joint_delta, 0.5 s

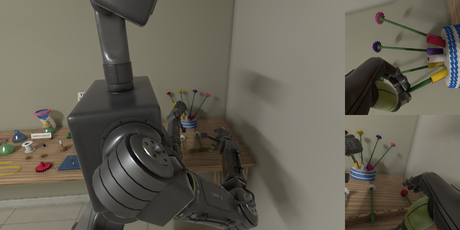R joints 44 -8 -73 69 57 -19 10, 405 316 116, -11 65 -75, 56 67 49, 96, tips 15 -12 123, 21 106 124, 4 106 125, -13 107 122, -28 104 102. L joints 22 -5 74 101 -163 16 81, 305 703 145, -16 93 -33, -87 -29 -40, 3, tips 15 -37 125, 24 -56 125, 6 -54 125, -10 -41 63, -21 -39 57. Torso joints 456. Base. Camera 63 -461 637, 16 90 -41, 98 -19 -4

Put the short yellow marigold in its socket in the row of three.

L497501498491504492498512t500507500i500493501m500492500r500500500l500500501 B500500500
